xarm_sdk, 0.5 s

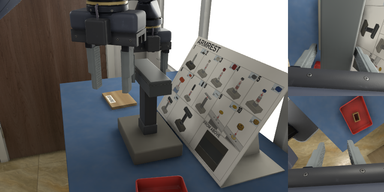R 445 -216 292, 0 0 -100, 81 -59 0, 45. L 585 4 212, 0 -1 -100, 100 0 0, 76. Base. Camera 368 -645 467, 27 87 -42, 95 -30 0
right.set_servo_cartesian([445.1, -215.7, 291.9, 180.0, -0.3, 54.0])
right.set_gripper_position(351)
left.set_servo_cartesian([584.7, 4.4, 211.6, 179.9, 0.4, 90.2])
left.set_gripper_position(590)
base.move(0.0, 0.0, 0.0)

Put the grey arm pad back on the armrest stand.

right.set_servo_cartesian([446.0, -215.7, 291.3, 179.9, -0.2, 54.0])
left.set_servo_cartesian([579.6, 8.0, 245.2, 180.0, 0.3, 90.2])
base.move(0.1, 0.1, 0.0)
